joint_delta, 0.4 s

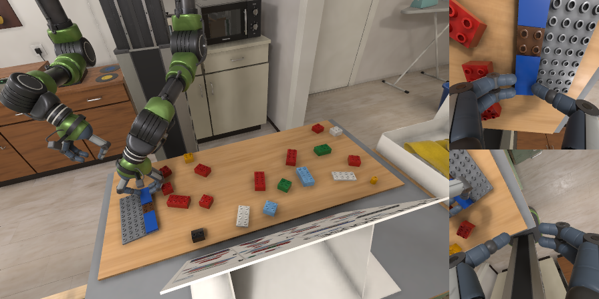R joints -1 -13 110 39 -88 104, 391 -145 122, 0 0 -100, -19 -98 0, 40, tips 0 -29 130, 12 28 131, -12 28 131. L joints -22 5 74 40 -58 112, 471 -5 22, 0 -4 -100, 27 -96 4, 21, tips 0 19 129, 12 -19 130, -12 -19 130. Torso joints 822. Camera 941 230 547, -76 4 -64, 13 99 -9

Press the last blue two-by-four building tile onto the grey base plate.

R500500500500500500501t500500500i500500500m500500500 L498507497487495511508t500505500i500495500m500495500
